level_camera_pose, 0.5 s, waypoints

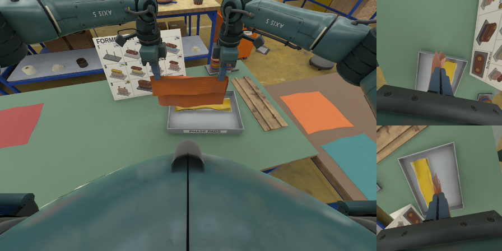R 123 331 452, 0 100 1, -3 1 -100, 2. L -116 331 459, 0 100 0, 3 0 100, 2. Base. Head 0 55. Camera 1419, 0 82 57, 100 0 0
R531583363500600501497501400002 L471583365500600500503500600002 B500500500 E500500

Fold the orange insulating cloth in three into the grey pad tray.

R531583363501600500497500400003 L471583365500600500503500600003 B509451488 E501500
